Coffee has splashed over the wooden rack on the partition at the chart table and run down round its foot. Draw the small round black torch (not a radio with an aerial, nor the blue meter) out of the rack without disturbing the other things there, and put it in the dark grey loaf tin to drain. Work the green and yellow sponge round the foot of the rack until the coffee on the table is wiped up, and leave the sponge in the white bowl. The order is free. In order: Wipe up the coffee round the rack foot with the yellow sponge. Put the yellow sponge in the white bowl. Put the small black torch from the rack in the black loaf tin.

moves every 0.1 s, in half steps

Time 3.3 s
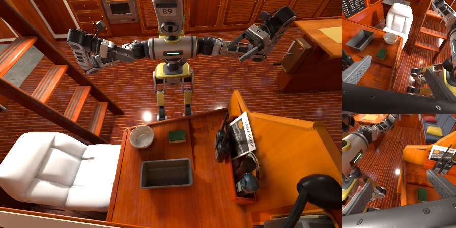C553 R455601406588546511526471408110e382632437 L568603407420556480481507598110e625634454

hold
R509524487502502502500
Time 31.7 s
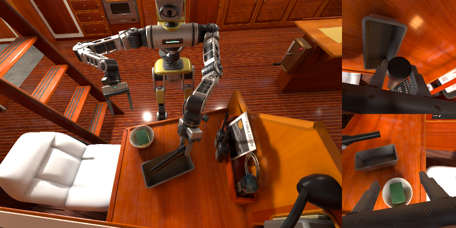C553 R438645361521567429404500472080e375618449 L508660317480587455539464415042e548627407

R500542500e500544500 L500540500e502544500
R500544500e500546498 L500544500e500546500
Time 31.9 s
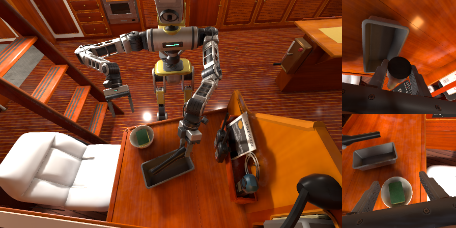C553 R438650361521567429404500472080e375623449 L509665317480587454539464415042e548631407

R500546500e500546498 L500544500e500546500
R500542500e500542500 L500542500e500544500
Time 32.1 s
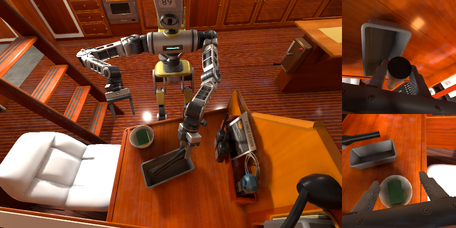C553 R438654361521567429404500472080e375628449 L509668317480587455539464415042e548636407

R500540502e500542500 L500540500e502542500
R500542500e500544500 L500542500e502544500
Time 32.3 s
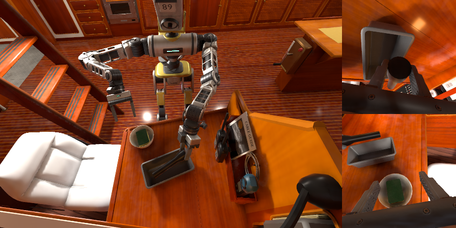C553 R438658361521567429404500472080e375632449 L508673317480587455538464415042e548641407

R500544500e500544498 L500542500e502544500
R500540500e500542498 L500538500e500542500
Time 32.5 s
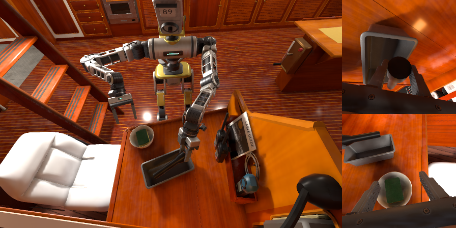C553 R438664361521567429404500472080e375637449 L509679317480587455539464415042e548645407

R500530500e502538498 L500528500e500536500
R500516500e502526498 L500516500e500524500
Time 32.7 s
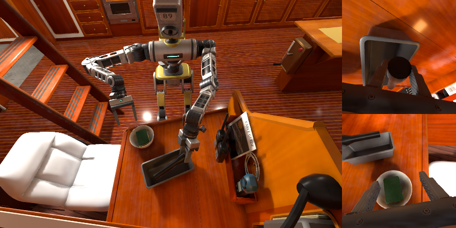C553 R438667361521567429404500472080e375641449 L509681317480587455539464415042e548649407

hold
hold
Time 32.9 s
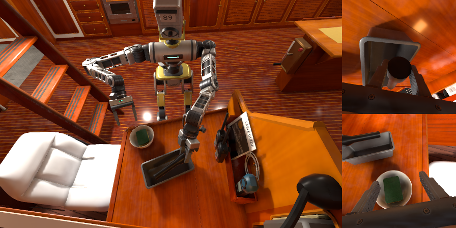C553 R438667361521567429404500472080e376643449 L509682317480587455539464415042e548651406

R500502502
hold
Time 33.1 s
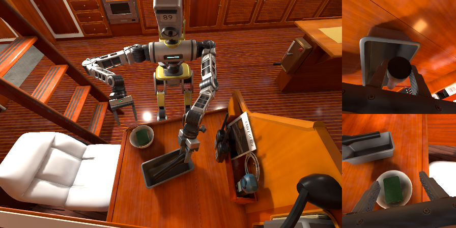C553 R438667361521567429404500472080e376642449 L509682317480587455539464415042e548650406

hold
L493532495500500504500
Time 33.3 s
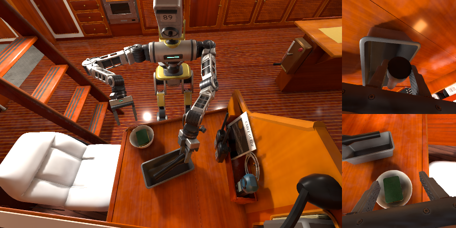C553 R438667361521567429404500472080e375642449 L509682317480587455539464415042e548650406

L487562489
L487570489500500504500
